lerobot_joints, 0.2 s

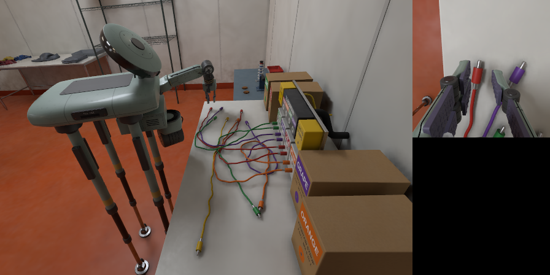R joints -109 106 71 106 -97 -99 -72, 512 413 78, 7 24 -97, 96 -29 0, 28. Torso joints 543. Base. Camera 302 -917 682, 9 82 -56, 98 -16 -8
{"j1.pos": -109.1, "j2.pos": 106.1, "j3.pos": 70.8, "j4.pos": 105.9, "j5.pos": -97.3, "j6.pos": -99.1, "j7.pos": -72.3, "grip.pos": 23, "t1.pos": 542.8, "forward.pos": 0.0, "left.pos": 0.0, "turn_left.pos": 0.0}

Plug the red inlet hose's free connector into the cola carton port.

{"j1.pos": -109.0, "j2.pos": 106.1, "j3.pos": 70.8, "j4.pos": 105.9, "j5.pos": -97.3, "j6.pos": -99.2, "j7.pos": -72.4, "grip.pos": 23, "t1.pos": 542.8, "forward.pos": 0.0, "left.pos": 0.0, "turn_left.pos": 0.0}
